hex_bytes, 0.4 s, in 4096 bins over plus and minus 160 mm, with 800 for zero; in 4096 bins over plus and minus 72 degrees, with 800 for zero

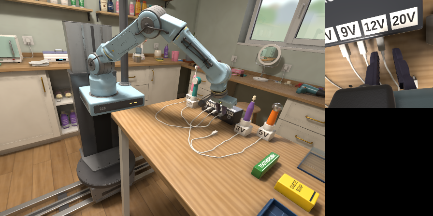R 297 299 671, 31 92 23, 59 1 -81, 22. Base. Camera 366, 3 42 90, 100 -8 0

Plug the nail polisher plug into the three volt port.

4FB9836428078347EBB2D800800800
